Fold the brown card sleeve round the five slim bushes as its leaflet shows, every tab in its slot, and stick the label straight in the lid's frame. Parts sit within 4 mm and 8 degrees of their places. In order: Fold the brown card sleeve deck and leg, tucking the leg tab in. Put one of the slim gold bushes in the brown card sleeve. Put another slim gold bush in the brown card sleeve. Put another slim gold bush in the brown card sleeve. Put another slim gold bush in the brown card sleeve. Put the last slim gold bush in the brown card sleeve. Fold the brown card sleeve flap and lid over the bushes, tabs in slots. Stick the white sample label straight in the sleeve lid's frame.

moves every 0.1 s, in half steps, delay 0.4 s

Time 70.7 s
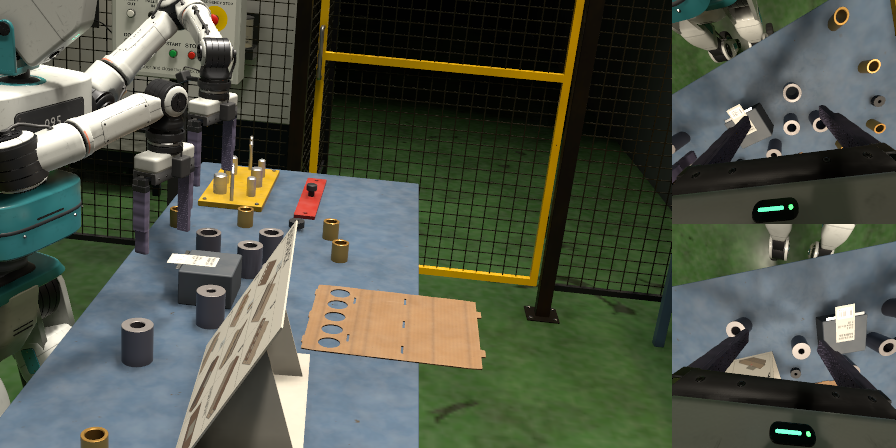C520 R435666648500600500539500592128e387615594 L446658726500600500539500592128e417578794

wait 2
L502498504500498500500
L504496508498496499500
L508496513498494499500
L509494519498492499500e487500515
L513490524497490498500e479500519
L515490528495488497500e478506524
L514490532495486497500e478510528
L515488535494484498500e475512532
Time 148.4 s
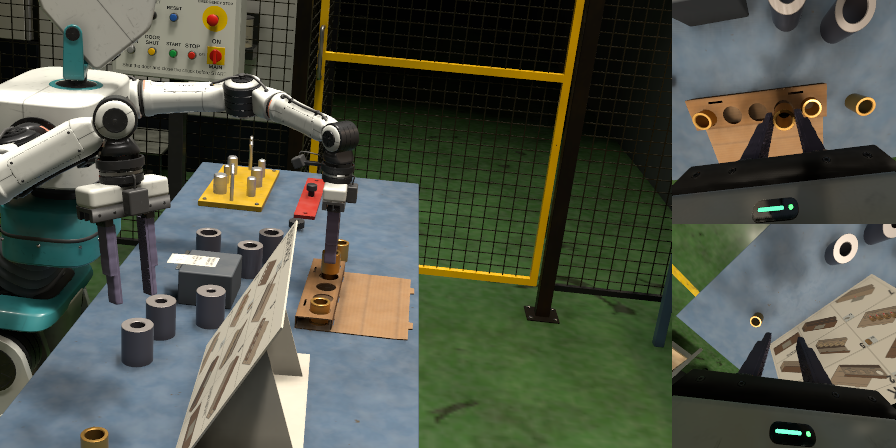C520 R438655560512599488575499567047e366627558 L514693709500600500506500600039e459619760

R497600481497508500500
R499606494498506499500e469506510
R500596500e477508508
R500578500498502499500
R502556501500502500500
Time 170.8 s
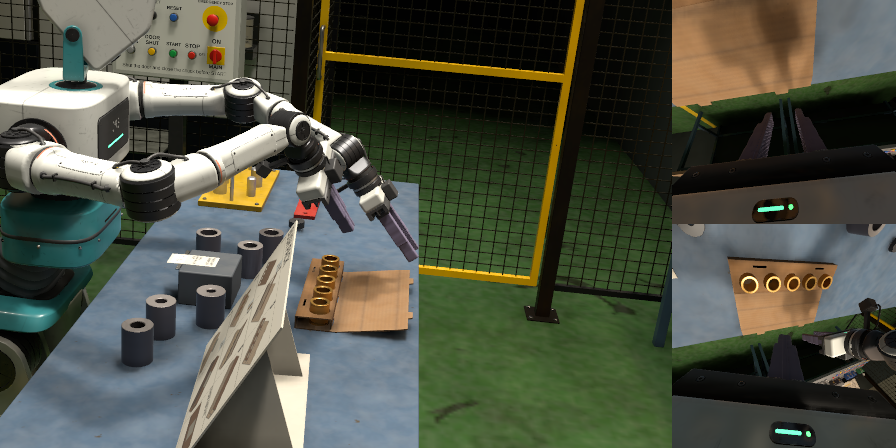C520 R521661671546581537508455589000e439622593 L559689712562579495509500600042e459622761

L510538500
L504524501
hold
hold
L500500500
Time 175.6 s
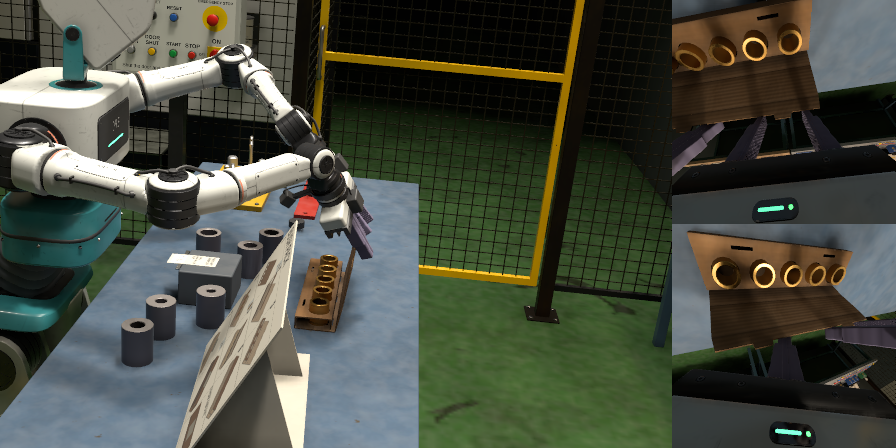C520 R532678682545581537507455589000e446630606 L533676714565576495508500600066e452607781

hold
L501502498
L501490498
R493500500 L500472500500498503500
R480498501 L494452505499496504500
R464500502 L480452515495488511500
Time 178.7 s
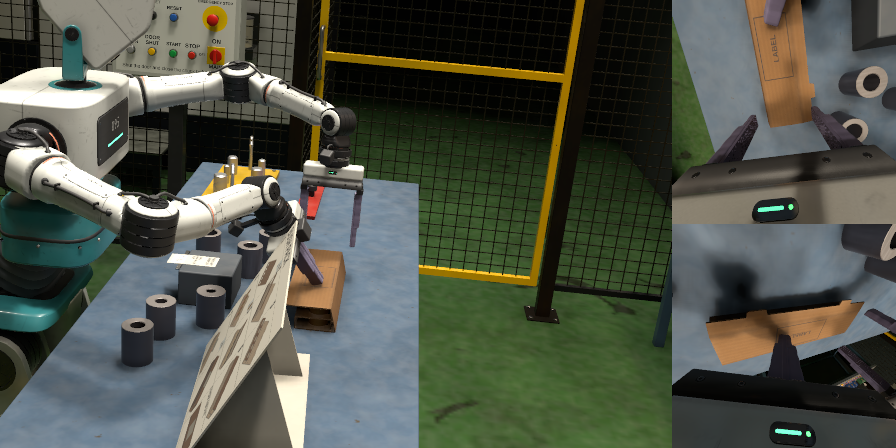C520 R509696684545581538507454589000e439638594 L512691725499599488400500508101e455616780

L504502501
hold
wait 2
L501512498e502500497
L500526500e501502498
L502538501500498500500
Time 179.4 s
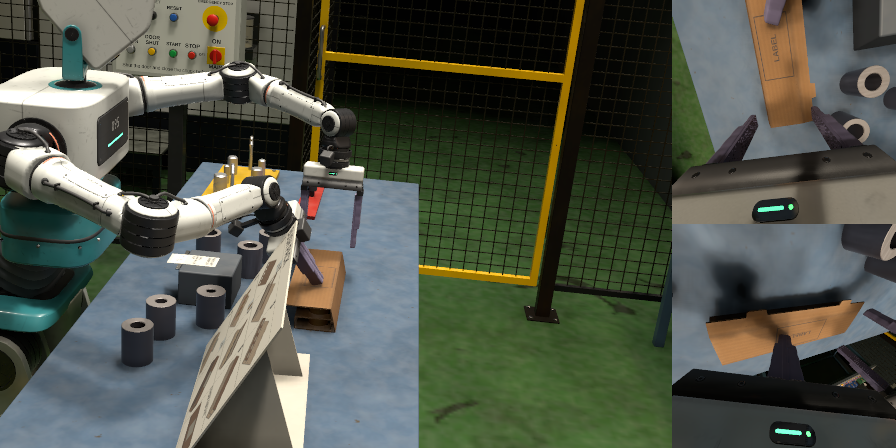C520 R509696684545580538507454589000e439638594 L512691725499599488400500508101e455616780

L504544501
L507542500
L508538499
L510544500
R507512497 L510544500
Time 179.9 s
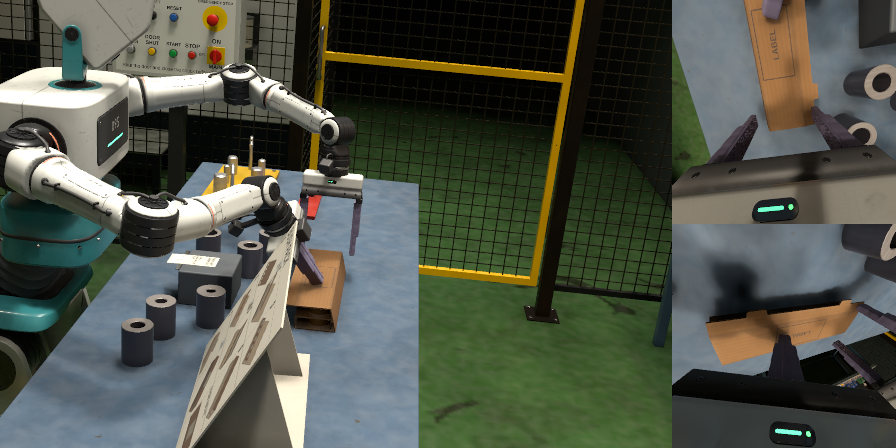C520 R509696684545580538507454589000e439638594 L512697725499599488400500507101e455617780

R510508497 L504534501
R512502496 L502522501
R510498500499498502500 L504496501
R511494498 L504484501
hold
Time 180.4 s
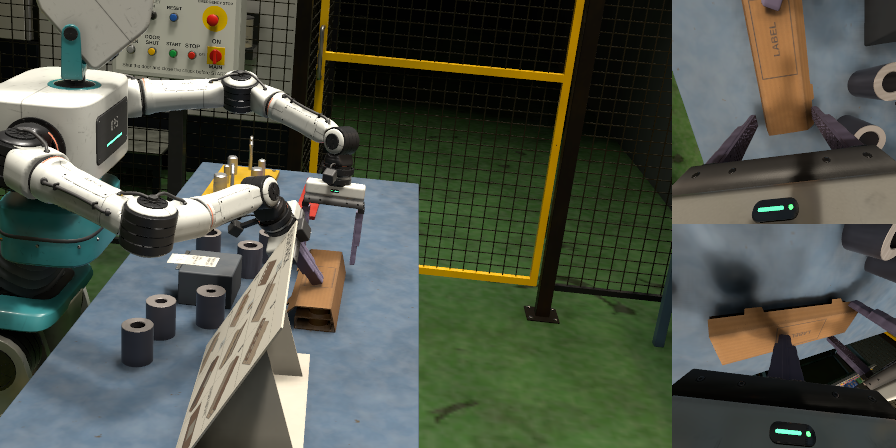C520 R509696684546580538507454588000e439638594 L512702725496599489400496508101e456621777

R508500499 L503498500
hold
hold
L503502500500500500460
L506502499500500500460
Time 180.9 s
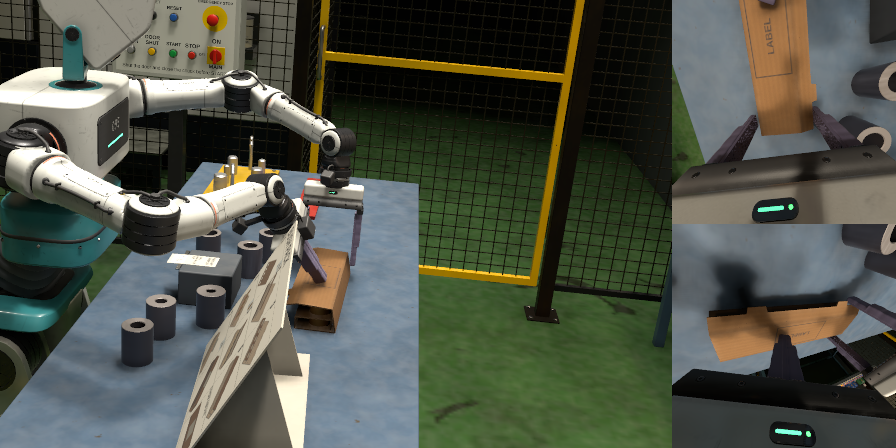C520 R510694684545581538507454589000e440637594 L513702725499599488400500507101e456621779

L510502500500500500460
R507502500 L512502501
R506502499 L510500500500500500460
R503508500 L504500501500500503490
R506512499 L500500500499500504490
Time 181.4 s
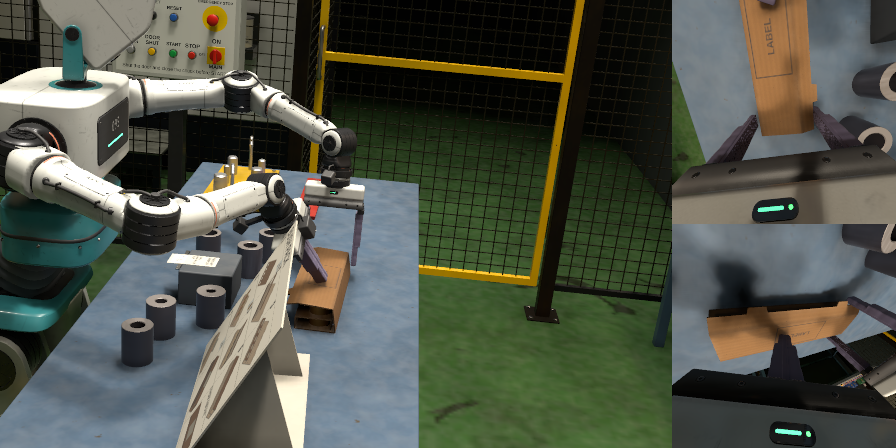C520 R511694684545581538507454589000e440637595 L514702725499599488400500508100e456621778

R506510499 L498500499500500503490
R506506499 L498500499500500503490
R507504500 L498500499500500503490
R507504500
L498500499499500502500
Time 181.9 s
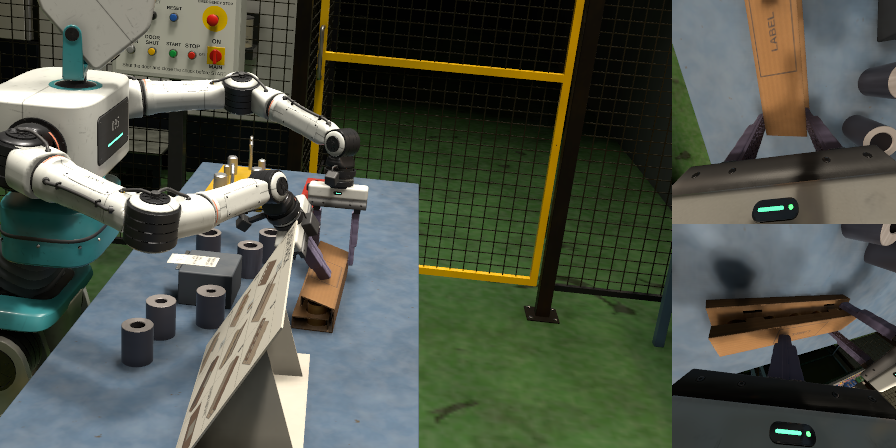C520 R512692683546580538506454589000e440636595 L516702725500599488400501507068e456622777

hold
hold
hold
hold
L498500499499500502510
L498500499499500502507
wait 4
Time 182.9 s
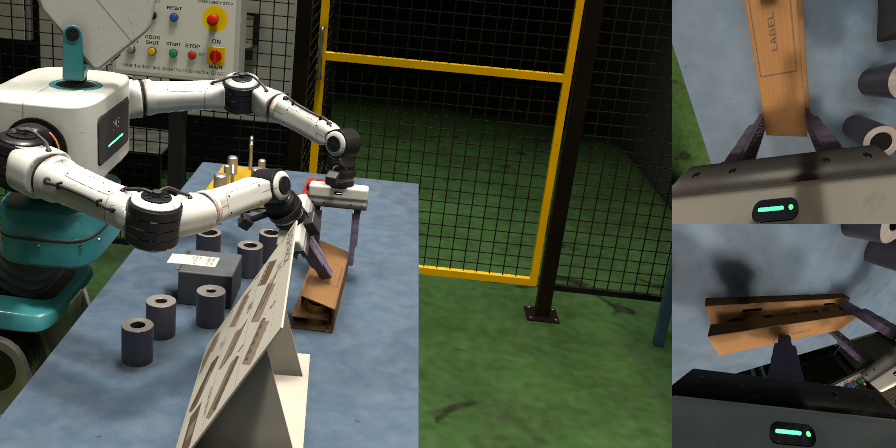C520 R513692683545581538507454589000e440636595 L516702725500599489400500507068e457622777

R497502500 L500500500
R496502499500502500500 L498500499500502500500
R494502498500504500500 L497500498500504500500
R494500498499504502500 L494500498500504500500
R494504498
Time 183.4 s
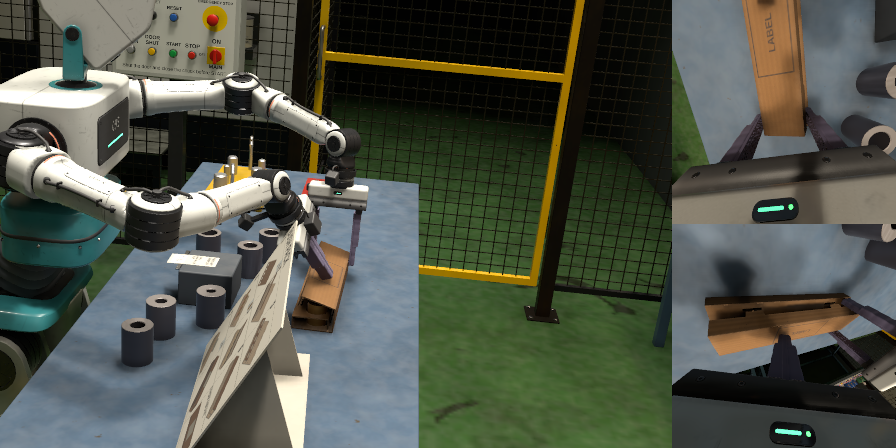C520 R513692683545581538507454589000e440636595 L515702725499599488400500508076e457622777

R496512499
R496518499
R496522499
R497522498
R498522499 L500500497499502502500
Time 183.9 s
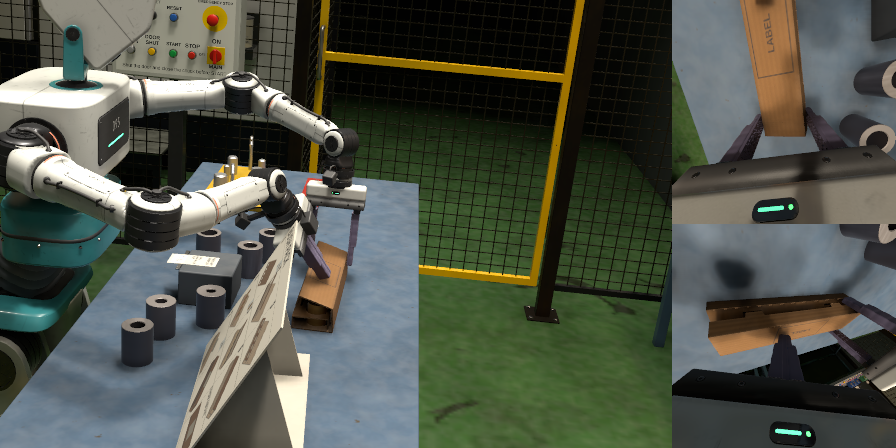C520 R512692683546581537509454589000e440636595 L514702725499599489400500509076e456622777

hold
R496518499
hold
L503498500499500502490
L503498500499500502490
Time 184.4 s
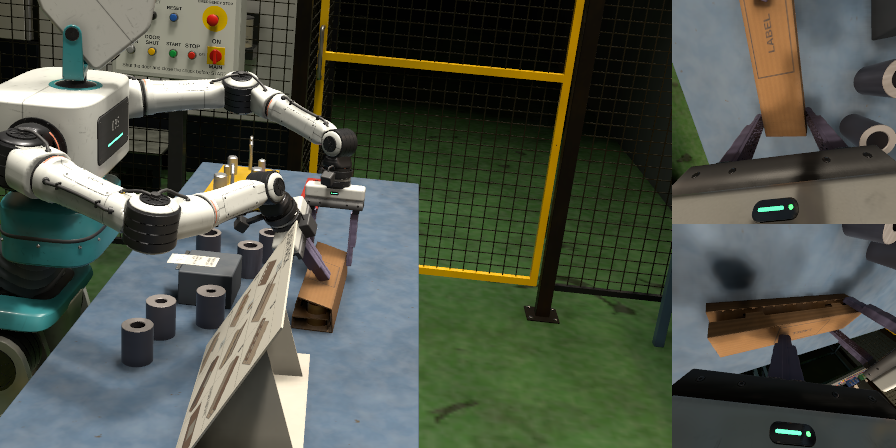C520 R512693683547580537508454588000e440637595 L514702725500599489401501510076e456622778

L503498500500500503490
hold
hold
hold
L498498499
R496518499 L498498499500500503508
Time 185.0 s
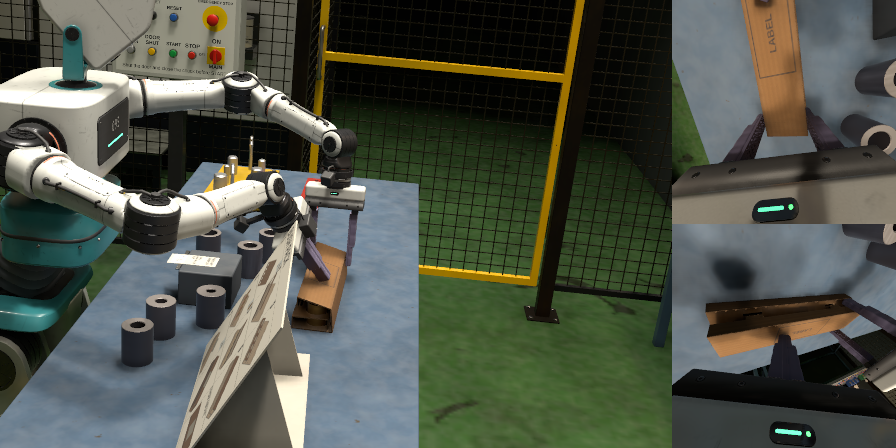C520 R512693683547580537508454588000e440637595 L515702725500599488401501510070e456622778

R496520499
R494522498 L501498498
R494522498
R495524497
L504498498
hold
R494524498
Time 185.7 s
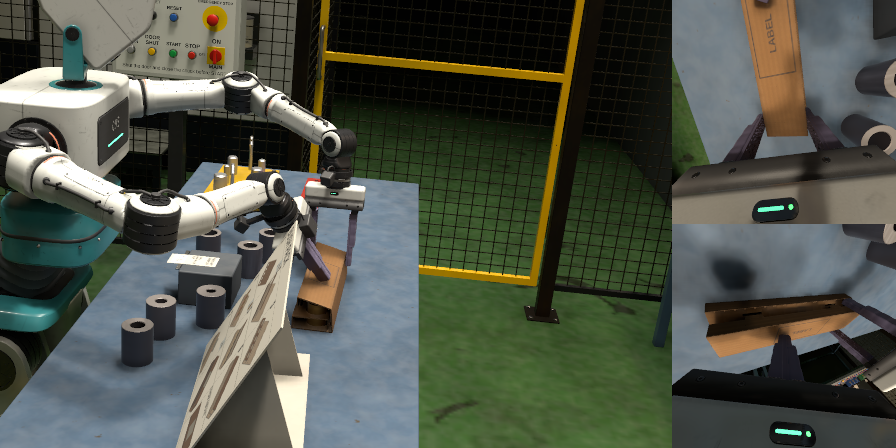C520 R512693683548580537508454588000e440637595 L514702725500599488401501510071e456622778

hold
hold
L503498500499500504490
hold
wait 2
L498498499
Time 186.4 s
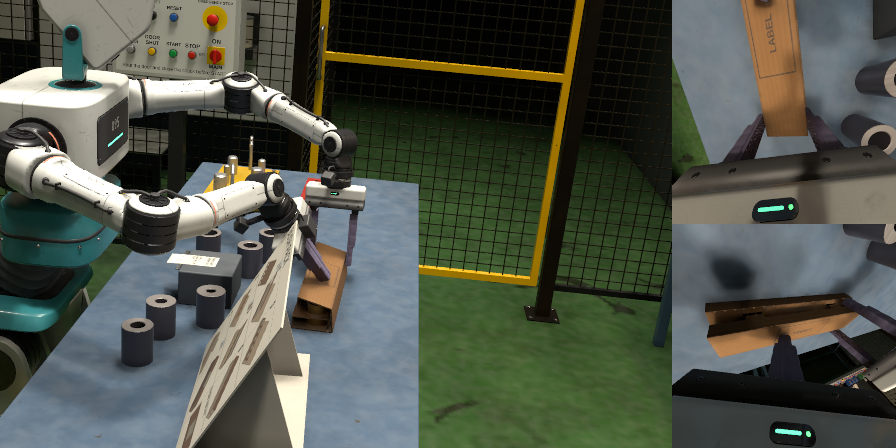C520 R512693683548579538508454588000e440637595 L515702725500599488401501510071e456622778

hold
hold
L498498499499500504490
hold
L501498498
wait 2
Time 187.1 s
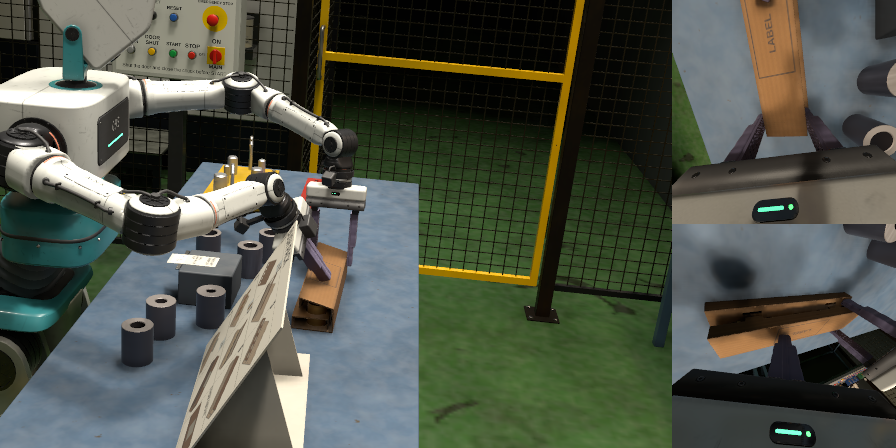C520 R512693683548579538508453588000e440637595 L515702725501599488401502510069e456622778

L501498498
hold
R491526499498500506500
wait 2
L501498498501500506510
L501498498501500506507
hold
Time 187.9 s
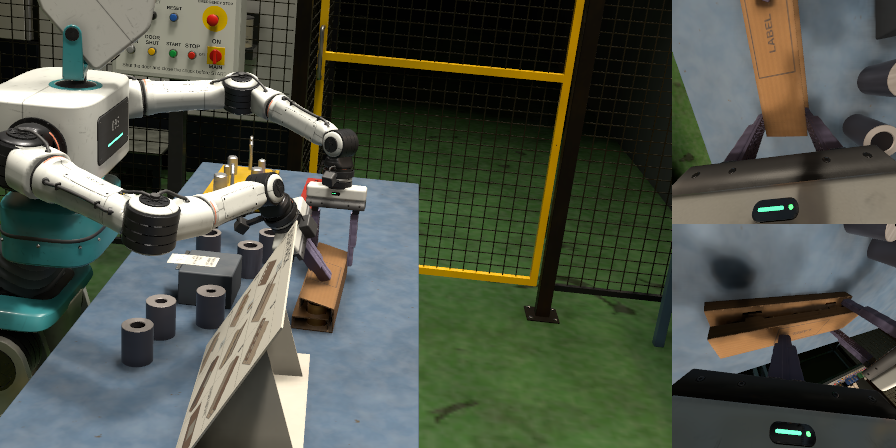C520 R513693683549579538508453588000e440637595 L515702725501599488401502510068e456622778

hold
L502498501
L499500502
hold
L499500502
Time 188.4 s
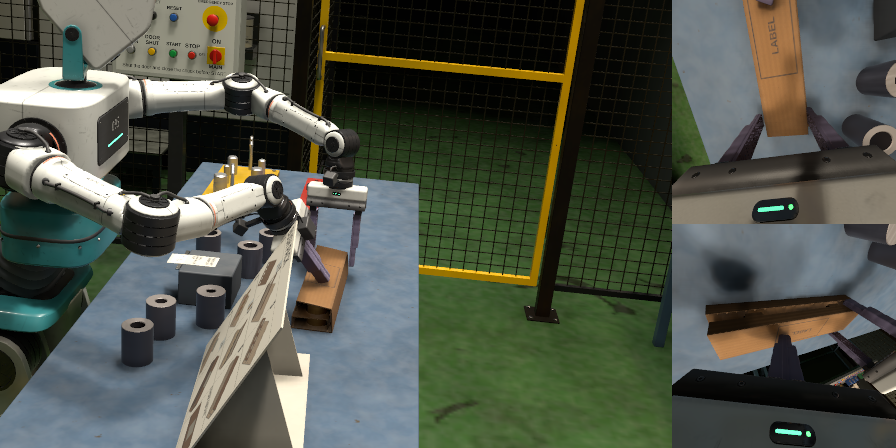C520 R512694683548579538508453588000e439638594 L515702725499599488401500510079e457622777

L499502502
hold
hold
hold
hold
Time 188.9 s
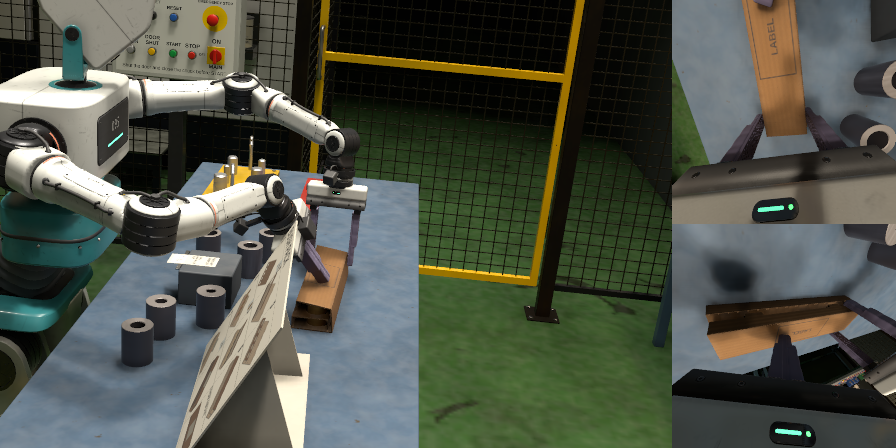C520 R512694683547580538508454588000e440638595 L515701725498599488401500510075e457622777

hold
L499502502
L497504500
L499504502500500500500
hold
L500502500
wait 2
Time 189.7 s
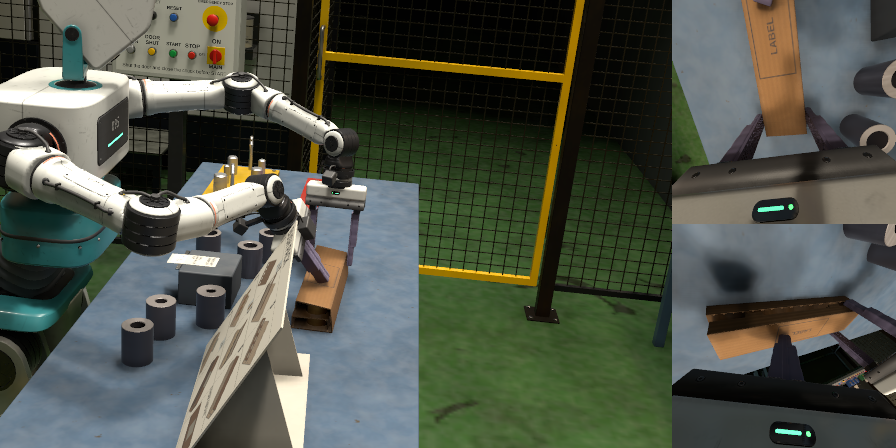C520 R511694683547580538508454588000e440637595 L514702725499599488401500510076e456622777

hold
R500512497 L498502499
R501502496498502503500 L498502496499502502500
R502494494 L499502494
R503488492 L499502494500502500500
R503492492500502500500
R501502498
R499512502
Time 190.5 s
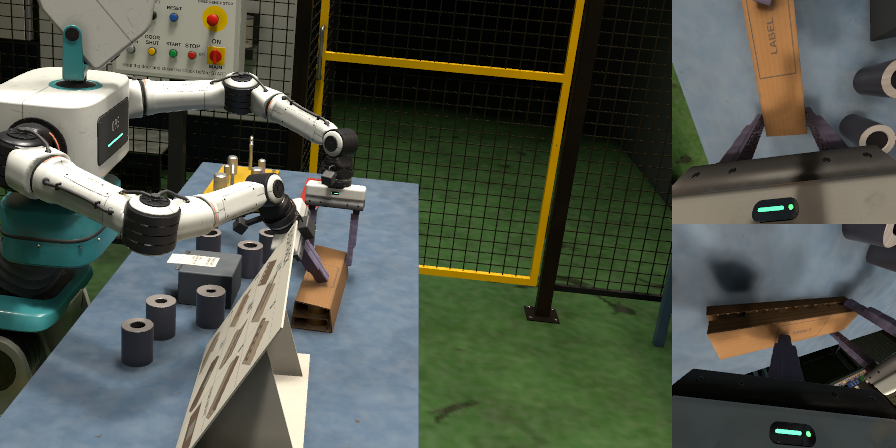C520 R511694683546580537509454588000e440637595 L514702725499599488401500511076e456622778

R499514502
R499512502
hold
hold
L499502494499500502490
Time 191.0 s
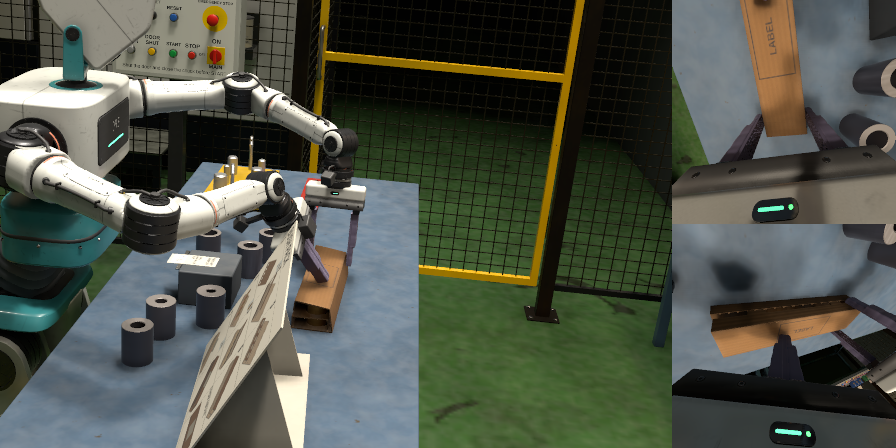C520 R511694682547581536510454588000e440637594 L514702725499599489401500511076e456622777

L499502494499500502490
L499502494497500500490
hold
hold
L498502496
R496512502
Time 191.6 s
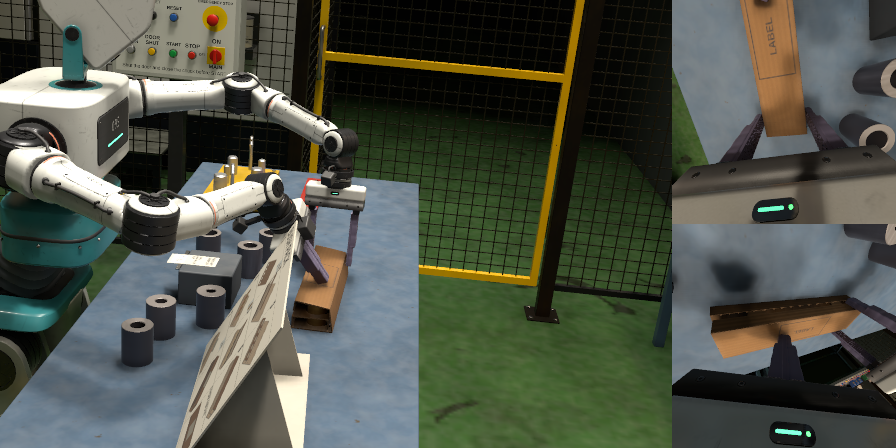C520 R511694682547580536510454588000e439637594 L514702725499599489401500511072e456622777

R496514502 L501502496498502503507
R496516502
hold
R496516502 L503502495
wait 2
L501502496
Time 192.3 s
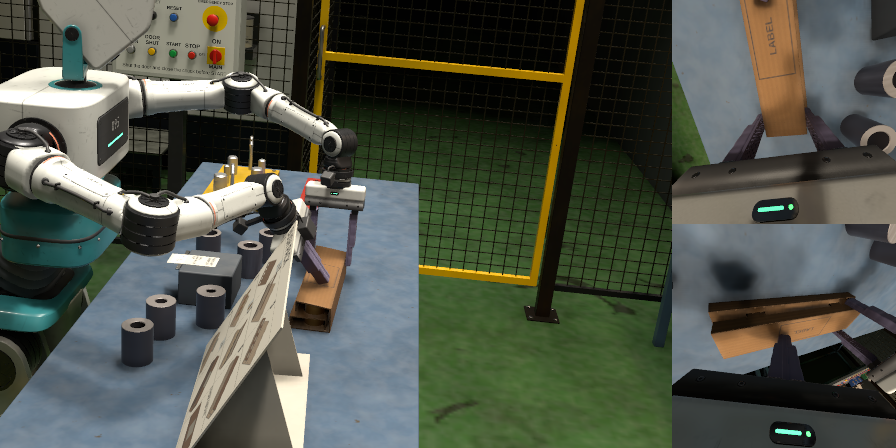C520 R512694682548580536510454588000e439637594 L514702725500599489401501511071e456622778

Le503494492
hold
hold
L501502496500500503490
hold
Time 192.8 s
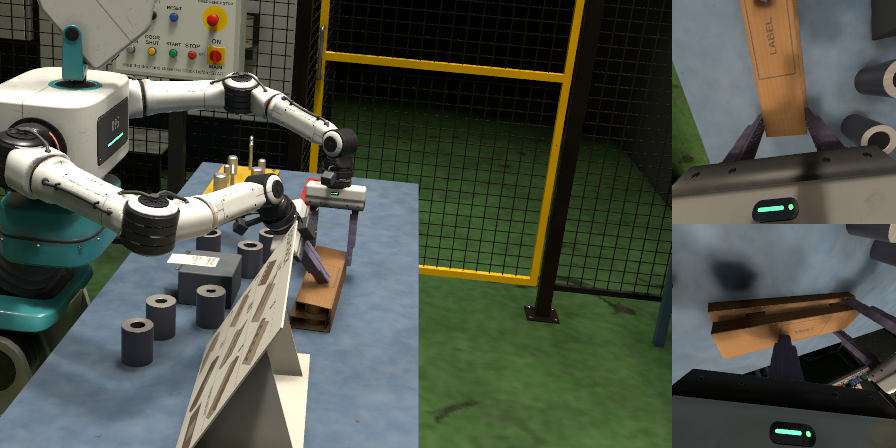C520 R512694682548580536510454588000e439637594 L514702724500599489401501511071e456622777

hold
hold
hold
hold
L503502495
hold
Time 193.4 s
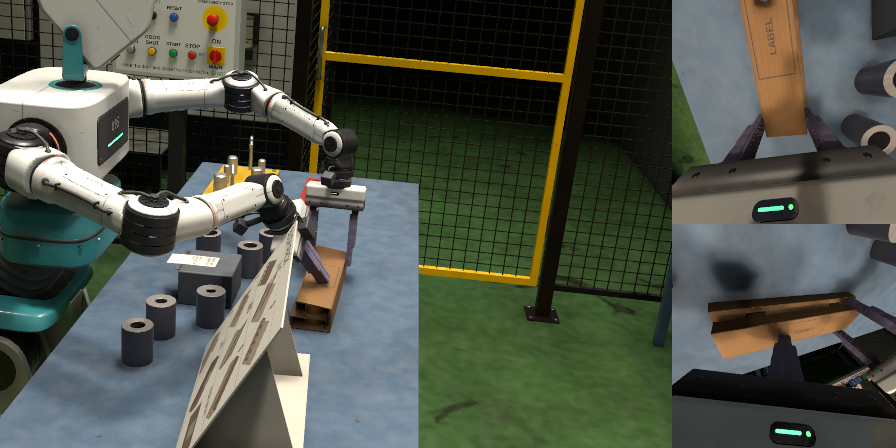C520 R512694682548580536510454588000e439637594 L515702724500599489401501511070e456621777

hold
L505502496
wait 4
L503502495499500502510
L503502495499500502505
hold
hold
L503500500
hold
hold
R497510500
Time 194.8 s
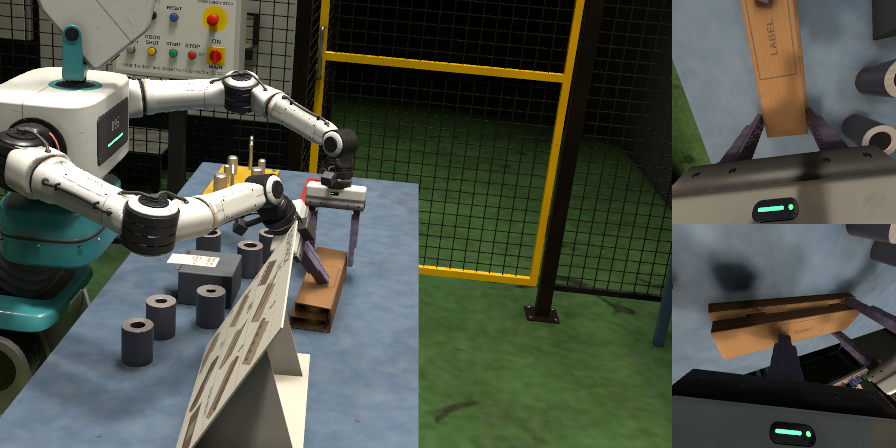C520 R511695682547580536510454588000e439638594 L515702724500599488401501511080e456621777

hold
L500500500
L497500500
L494500501
hold
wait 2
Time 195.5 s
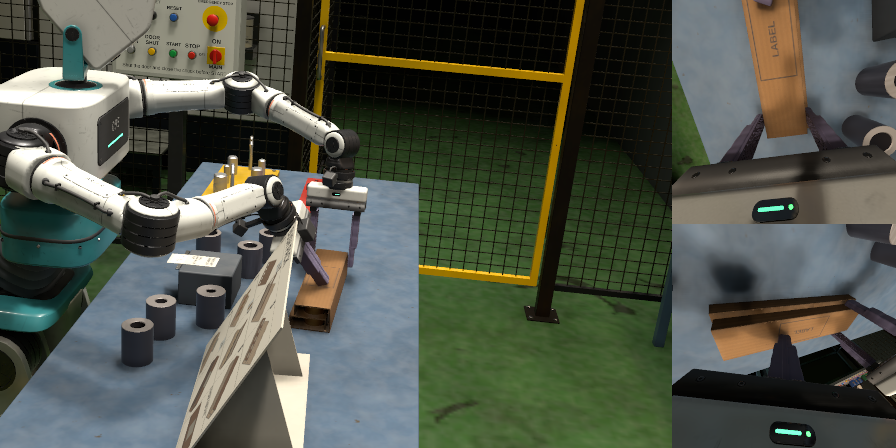C520 R511695682547580536510454588000e439638594 L515702724499599488401500511075e457621776

hold
L500500500500500503515
hold
L500502500500500500500
hold
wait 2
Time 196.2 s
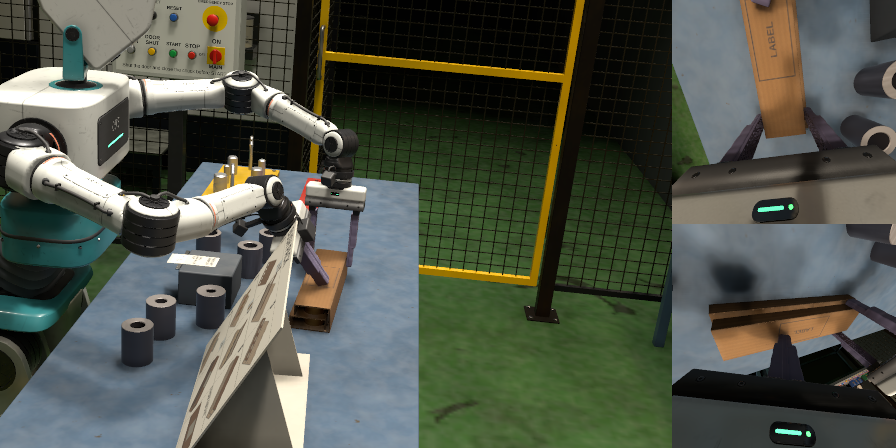C520 R511695682547580536510454588000e439638594 L514702724498599488401500511076e457621777

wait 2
R497506500 L500500500
R497498500e503488502
R497488500
R497476500
R499472502
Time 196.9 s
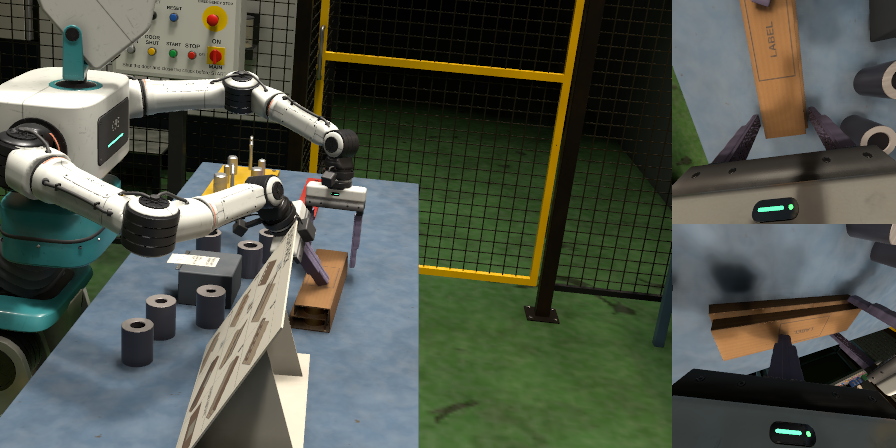C520 R511695682547580536510454588000e439638594 L514702724498599488401500511091e457621777

R500480500
R502488501
hold
hold
hold
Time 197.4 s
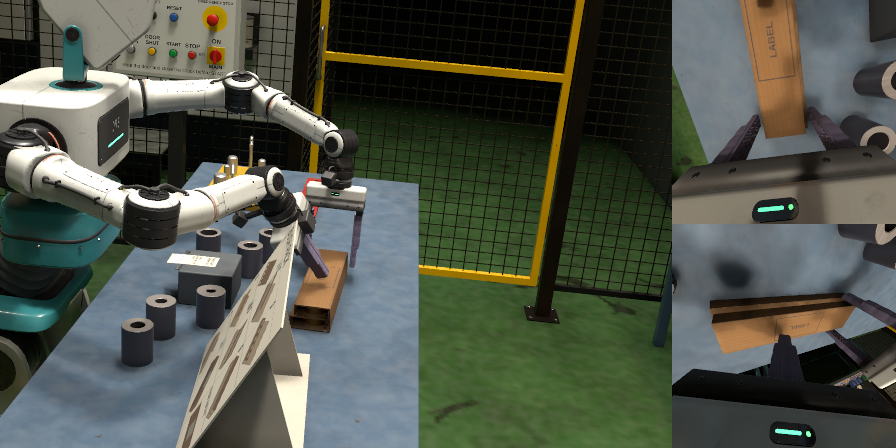C520 R511690682547581536510454588000e440634594 L514702724498599488401500511091e456621777

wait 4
L500498500
hold
hold
hold
R500490500500500500540 L500488500500502500500
R498476499497500500540 L500470500500504500500
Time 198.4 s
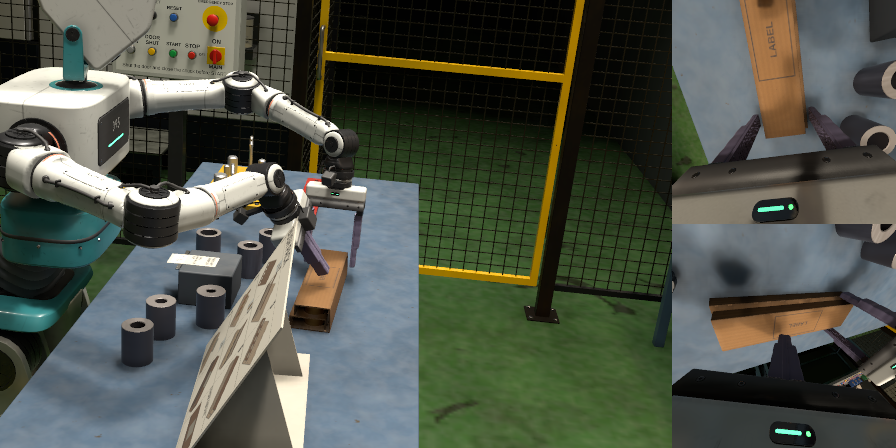C520 R511689682546581536510454588000e440634594 L514702724498599488401500511091e456621777

R490464490495498504540 L498444499500506500500
R479460478493498507540 L492426497502512501500
R462460456489496512540 L472426488503524500500
R445462439487494515540 L446442477503534500500
R436466428486494517532 L422464468504542498500e487466518
R432470423485496519500 L407484462504550498500e489472516
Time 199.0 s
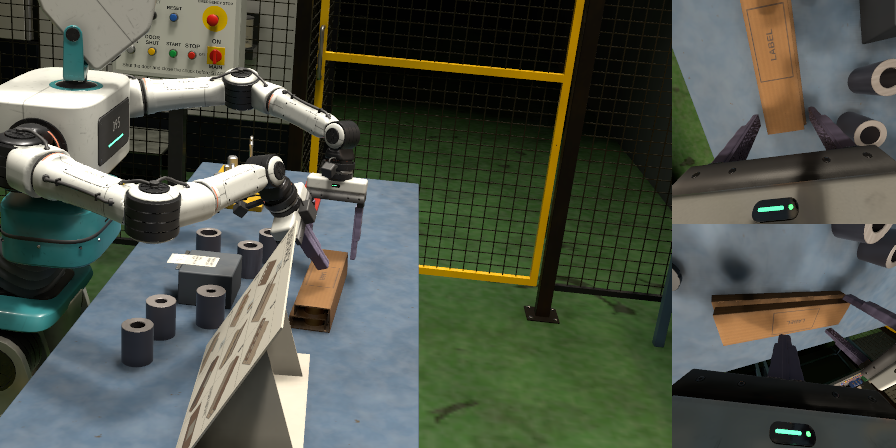C520 R510685682545582535510456589000e440631594 L514695724498599488401500514091e456618777

R430472422483496520500 L399496459503554500500e492482511
R429472423483494520500 L399498456503552500500
R429470423483494520500 L399500456503552500500
R429468421482494519500 L398500458503552500500
R429470421482494519500 L398500458503552500500e502486480
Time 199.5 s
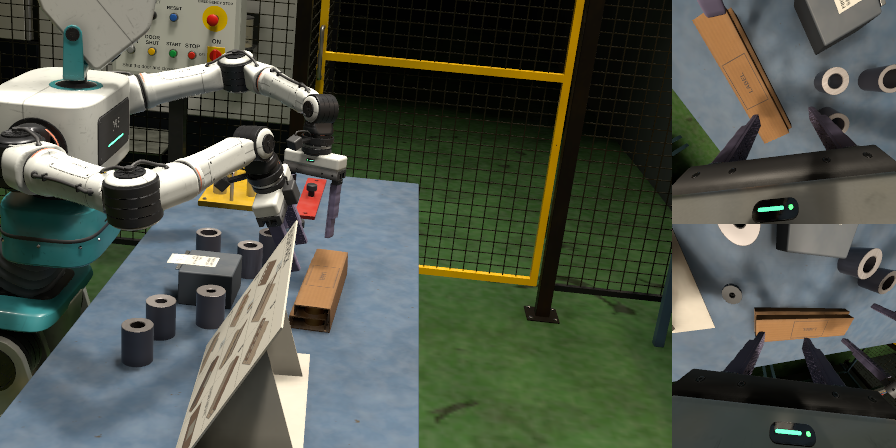C520 R496675665533591526511468594070e433623585 L498682717497600492411501546091e453609781

R430470422483494520500 L399500456504552498500
R432470426485496519500 L399498456502552497500
R439472430486496517500 L401498457501550498500
R448476442487496515500 L404500460501550498500
R459482454489496512500 L408500460501548498500e506486450
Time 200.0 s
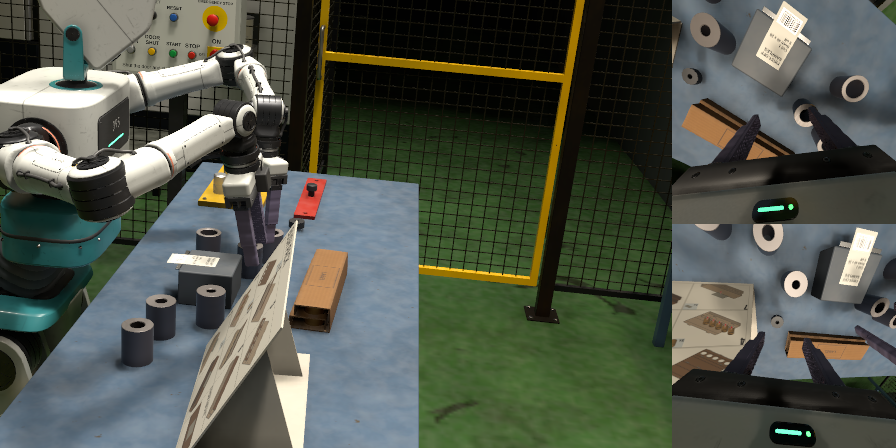C520 R477667644516598513510485598070e423617576 L470682706496600497444500583091e453606779

R471488468491498509500 L421500467500540500500e503486453
R482492480 L437500475500532500500
R493496493498500503500 L458500483500522500500
R500500497 L476500488500512500500
L489500495
